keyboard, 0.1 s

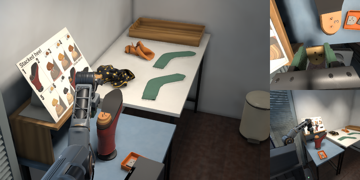R -192 863 1190, -3 97 26, 95 11 -30, 44. Base. Camera 1159, 1 53 84, 100 -1 0

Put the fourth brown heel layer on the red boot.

> d9 r5 w9 i1 l1 x10
